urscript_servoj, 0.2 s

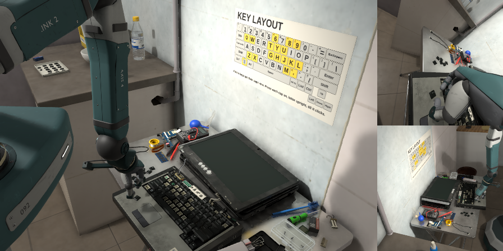R joints -69 67 122 -37 -15, 197 365 55, 10 -18 -98, 16 97 -17, 14, tips 17 27 106, 17 67 108, 6 43 74. Torso joints 753. Base. Camera 387 -313 695, -4 86 -51, 100 5 0
servoj([-1.1966, 1.1671, 2.1230, -0.6418, -0.2674])
rq_move(218)
set_thumb([0.017, 0.027, 0.106])
set_index([0.017, 0.067, 0.108])
set_middle([0.006, 0.043, 0.074])
set_torso([0.753])
set_base([0.000, 0.000, 0.0000])

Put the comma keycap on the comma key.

servoj([-1.1696, 1.1984, 2.1617, -0.7973, -0.0406])
set_index([0.017, 0.068, 0.108])
set_middle([0.006, 0.043, 0.075])
set_base([0.000, 0.000, 0.0003])
